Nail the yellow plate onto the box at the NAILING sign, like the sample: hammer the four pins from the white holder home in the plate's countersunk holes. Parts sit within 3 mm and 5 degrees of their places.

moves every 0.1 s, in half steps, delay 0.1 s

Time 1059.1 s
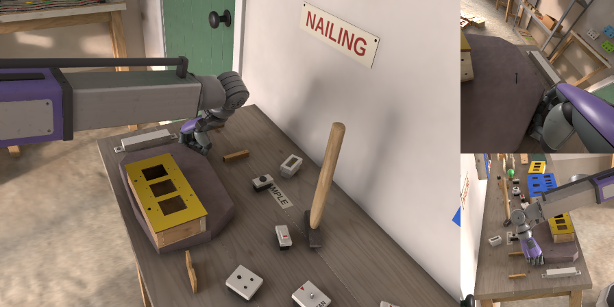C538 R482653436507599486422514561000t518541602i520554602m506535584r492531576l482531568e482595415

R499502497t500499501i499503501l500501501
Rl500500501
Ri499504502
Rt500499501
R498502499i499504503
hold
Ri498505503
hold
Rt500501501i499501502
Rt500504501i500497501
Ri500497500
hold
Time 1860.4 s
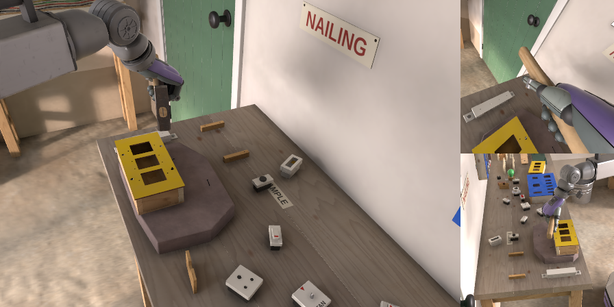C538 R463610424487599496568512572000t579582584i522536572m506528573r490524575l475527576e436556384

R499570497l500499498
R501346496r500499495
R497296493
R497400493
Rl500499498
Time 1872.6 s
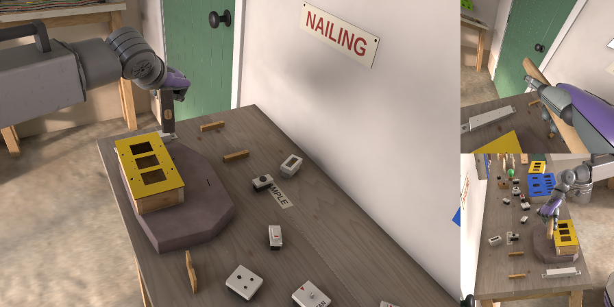C538 R465609427489598518550490586000t577586582i522535572m506526568r489522564l474523550e442564375

Rl500500498
hold
hold
Rl500500498
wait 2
R499494497499498497500l500500498
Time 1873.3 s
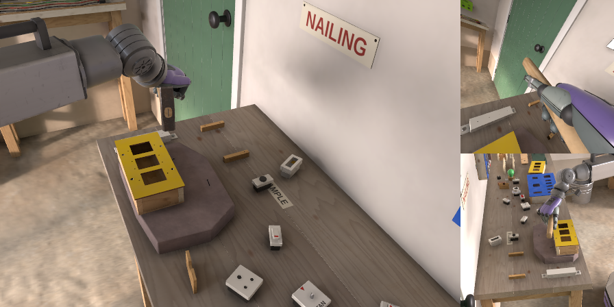C538 R465609428489598518550490586000t577586582i522535572m506526568r489522564l474524549e442563375

R500494500502496497500
R500496500504496498500
R500496500504496498500l500500498
hold
R499518497
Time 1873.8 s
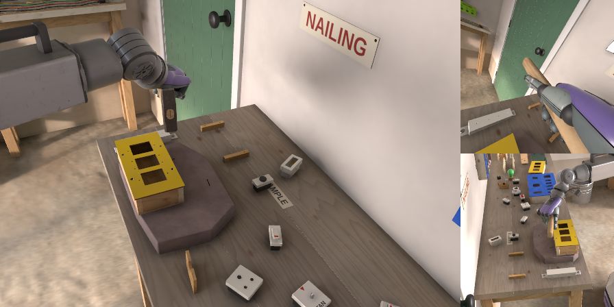C538 R465609428490597521547486587000t577586582i522535572m506526568r489522564l474524549e443564374

R501634498
R501718498l500500498
R499568497
R499344494
R497302491m500501493r500500495
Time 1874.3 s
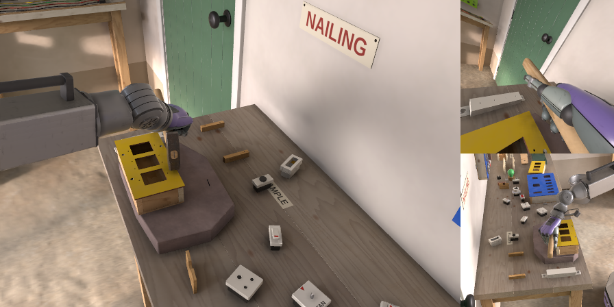C538 R466628429489597521547486587000t577586581i522535572m506526568r489522564l474524548e443585375

R497422493l500500498
R502622501
R502720501
R499568497
R499348494l500500498
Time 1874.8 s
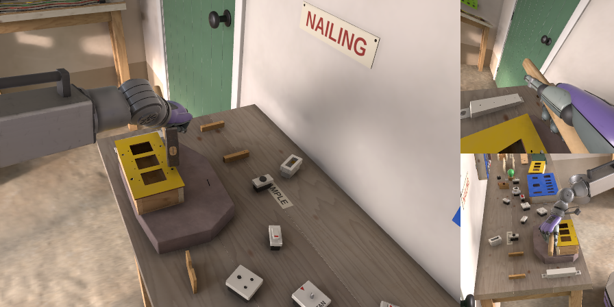C538 R465636429489597521547486587000t577586582i522535572m506526567r489522562l474525548e443583375

R498300492r500500495
R497404493
hold
Rl500500498
hold
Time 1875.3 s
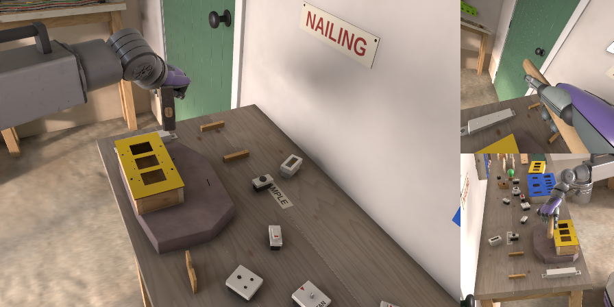C538 R465609429490597521547486587000t578586581i522535572m506526567r489522562l474525548e442564374

R501494496
hold
Rl500501498
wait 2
R501496496492502504500
R501498496487506513500l499501498
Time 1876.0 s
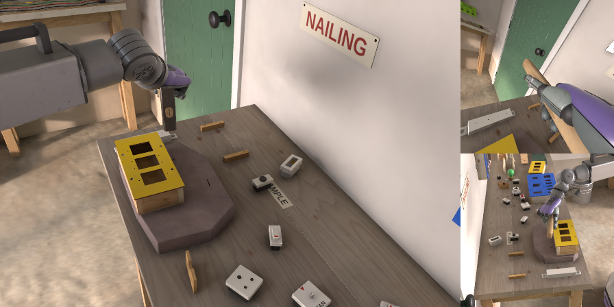C538 R465609428489597522547486587000t578586581i522535572m506526567r489522562l474526546e443564374

R502500494480510520500
R503502492476512525500
R505504489472512527500
R505504489471512529500
R504504491471512529500
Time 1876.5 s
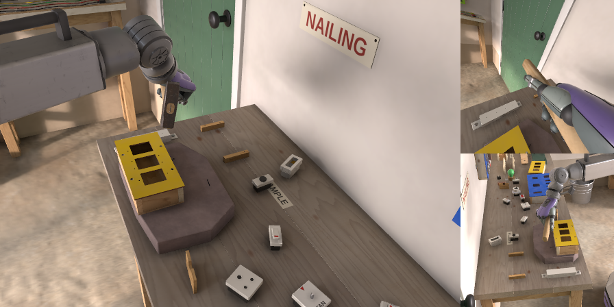C538 R466611427471596507555510583000t578586581i522535572m506526567r489522562l473526546e448561379

R504504491471512529500
R502504489472512527500
R499502490472512527500
R498502489472512527500
R498504489474512528500
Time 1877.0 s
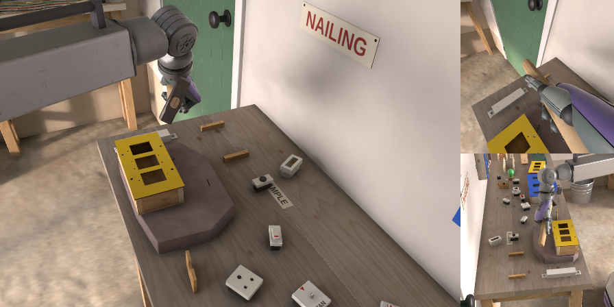C538 R465612424448585491557542571000t578586581i522535572m506526567r489522562l473526546e458559388

R498504489474512528500
R496504488471512529500
R496504488471512529500
R496504488474512528500
R496504488477510523500
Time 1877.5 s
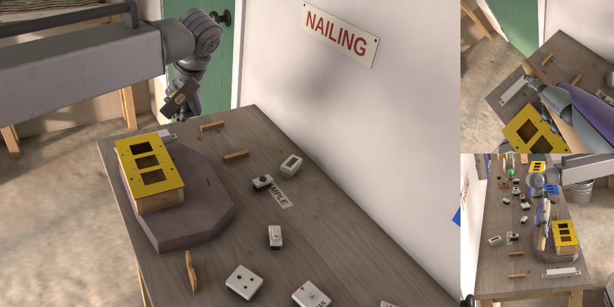C538 R463614421427566482549569553000t578586581i522535572m506526567r489522562l473526546e469562395

R497502491482506517500
hold
R499496497496502502500
R499496497498500499500
hold
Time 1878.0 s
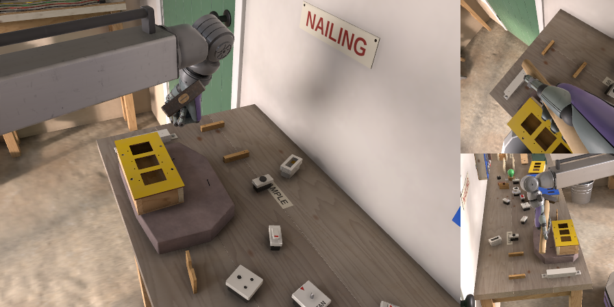C538 R463614420419555480543579544000t578586581i522535572m506526567r489522562l473526546e474565398

hold
hold
R499496497499500497500i500499497m500502510r500502510l504500508
Rm501502510
Rm501503510r500502510l504500508
Rt486509500i499498494m501503510r500503510l503501508
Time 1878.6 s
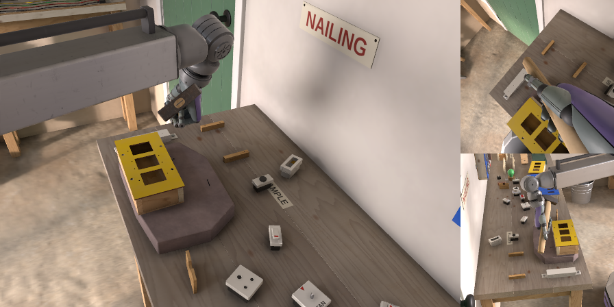C538 R463614420419555479543579544000t578587580i522536574m506528575r489524570l477526553e474565398

Rm500501506r500502508l503502508
Rt486508501m499499504r500501506l502502508
Rm499498503r500499504l501502508
hold
hold
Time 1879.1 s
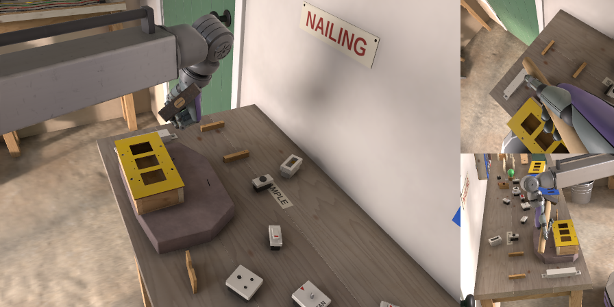C538 R463614420419556479543579544000t578586581i521535573m506528584r489525581l480528564e474565398

Rm500505510r502506510l499500504
Rl499500505
Rm500505509r501506509
Rm500503506r500503506l499500504
Rm500502505r500502505l499500504
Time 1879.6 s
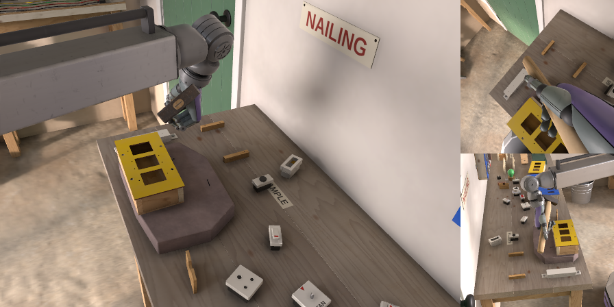C538 R463614420419556479543579544000t577586581i521535573m506533595r491531591l479529571e474565398

Rm500501504r500501504
Rm500501504r500501504l500500503
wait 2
Rm499501502r500502504l500500503
Rl500500503
Rr499502504l500500503
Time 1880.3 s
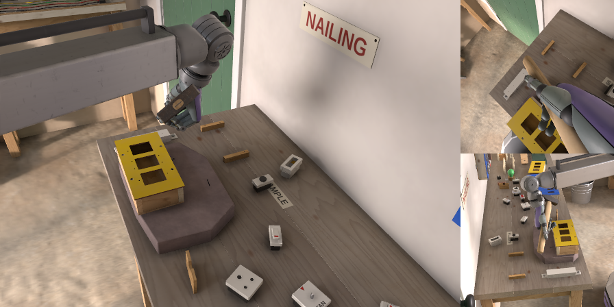C538 R463614420419556479543579544000t577586582i521535573m505535602r491534600l479529577e474565398

Rl499501504
hold
Rl499501504
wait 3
Rt508491498l500501503
Rt503496497
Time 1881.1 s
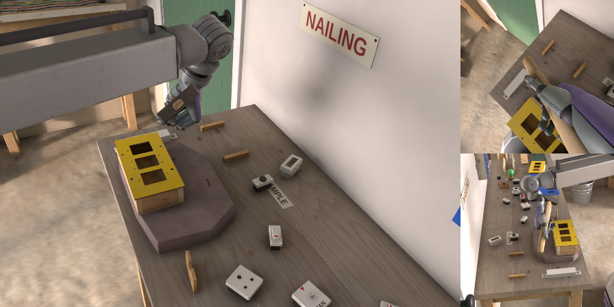C538 R463614420419556479543579544000t577586582i521535573m505535603r490535602l477530583e474565398

Rt503496495
Rt502496494l499501503
Rt502496493l499499501
Rt504494493l500497500
hold
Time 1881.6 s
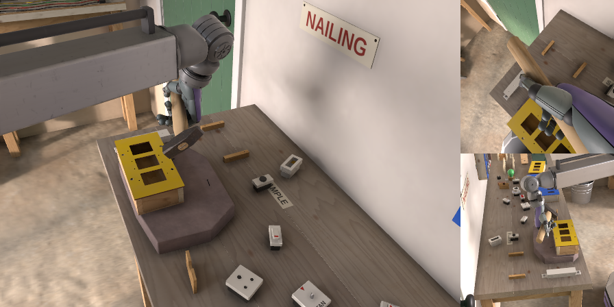C538 R463614420419556479543579544000t586574577i521534573m505535603r490535602l476533590e474565397

hold
hold
hold
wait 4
Rt497510504i500505506m500501478r499513492l495515502
Rt476527506r499509487l494522498
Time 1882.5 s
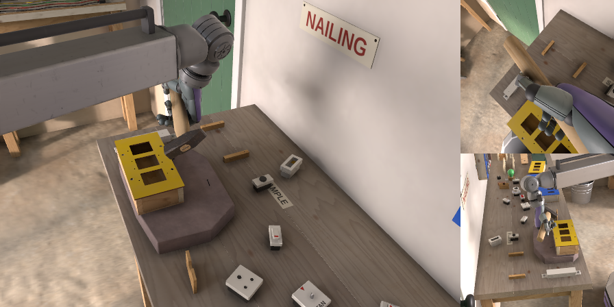C538 R463614420419555479543579544000t588569574i521533572m505535603r490535602l476533591e474565397

Rr499505487
Rt477521501r500493484l498510497
Ri500501501m500501501r500501500l500499499
Rm500501500r500500499l500498499
Ri500500499m500500499r500500499
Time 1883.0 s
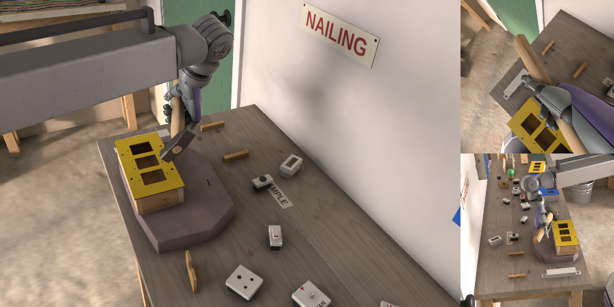C538 R463614420419556479543579544000t581582582i521540581m505537583r489541588l471555590e474565397

Ri500500498m500500498r500499498l500498498
Ri500499497m500500497r500498497
Rl501498498
Ri500499496m500498495r500498497
Rr500498497
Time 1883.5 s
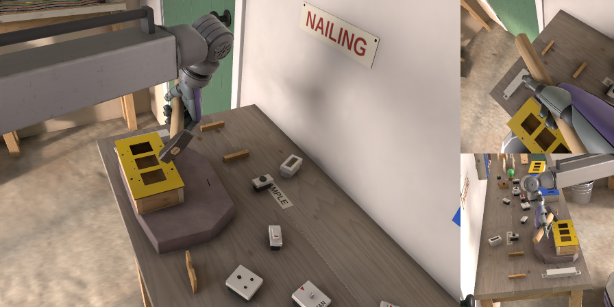C538 R463614420420556479543579544000t580583582i522542581m505538585r489543590l471552589e474565397

Ri500499496
Ri500499496m500499495r500498497l500498499
hold
Ri500499496r500498497
Rr500498497l500498499
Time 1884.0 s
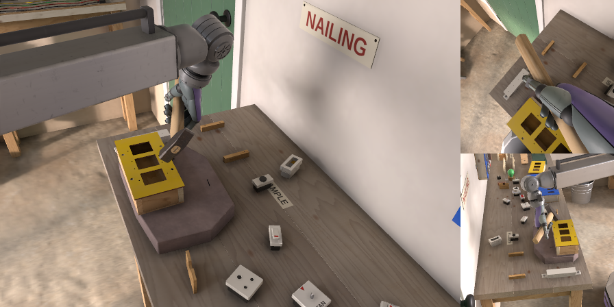C538 R463614420420556479543579544000t580583582i522542579m505537583r489542589l471551588e474565397

hold
Rr500498497
Rm500499495
Rr500498496
R494494494499496497500
R485490490501490491500l500498499
R475486484504484486500i500499496
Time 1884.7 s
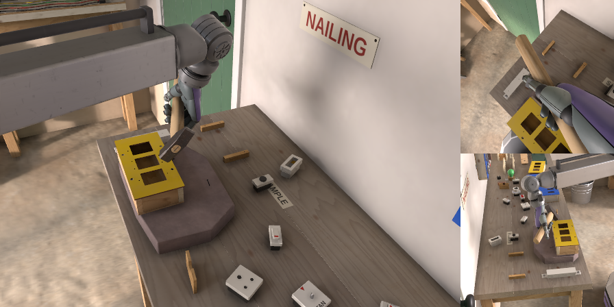C538 R462614419420556478543578545000t580583582i522542579m505537582r489541588l471550588e473565397

R462484477507476478500
R455484473508470477500m500499495l500498498
R453482474508468477500
R454482472508470477500
R454482472509470475500
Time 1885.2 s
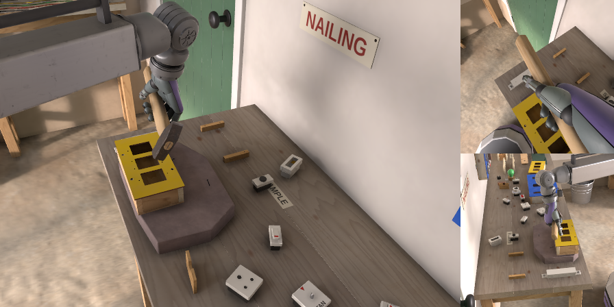C538 R453612414437571467543567561000t580583582i522542578m505536582r489541588l471549587e459560393

R452482471509468475500
R452482471511468476500
R452482471510468478500m500499495r500498496
R454482472508470477500
R452484471509470475500
